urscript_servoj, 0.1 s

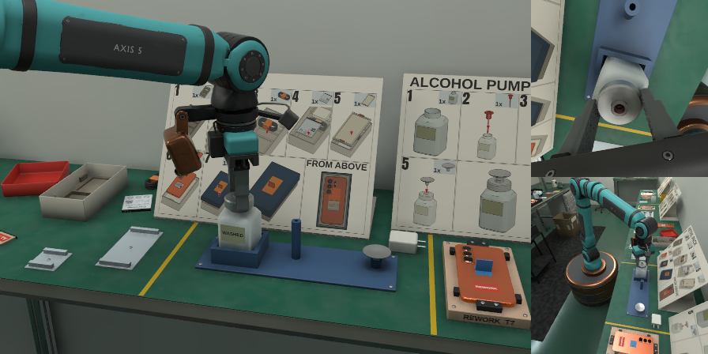R joints 0 4 100 0 76 -154, 689 3 115, 0 0 -100, -43 -90 0, 48. Camera 165 -717 518, 58 72 -38, 77 -63 -1
servoj([-0.0042, 0.0625, 1.7536, 0.0004, 1.3226, -2.6887])
rq_move(144)

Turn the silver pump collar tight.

servoj([-0.0026, 0.0636, 1.7527, 0.0006, 1.3231, -2.1493])
rq_move(167)
